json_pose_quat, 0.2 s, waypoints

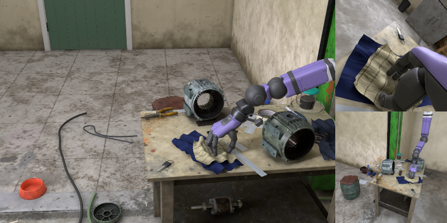R 228 229 592, 0 0 -100, 64 77 0, 37, tips 15 20 122, 21 72 123, 4 72 123, -12 74 120, -28 78 107. Base. Camera -351 1284 1395, 54 -69 -48, -79 -62 0
{"arm": {"position": [0.228, 0.229, 0.592], "rotation": [0.001, 0.339, 0.941, -0.001], "gripper": 0.037, "thumb": [0.015, 0.020, 0.122], "index": [0.021, 0.072, 0.123], "middle": [0.004, 0.072, 0.123], "ring": [-0.012, 0.074, 0.120], "little": [-0.028, 0.078, 0.107]}, "base": [0.000, 0.000, 0.000]}

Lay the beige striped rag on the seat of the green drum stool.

{"arm": {"gripper": 0.029, "thumb": [0.015, 0.024, 0.122], "index": [0.021, 0.065, 0.123], "middle": [0.004, 0.067, 0.123], "ring": [-0.012, 0.068, 0.120], "little": [-0.027, 0.066, 0.108]}}
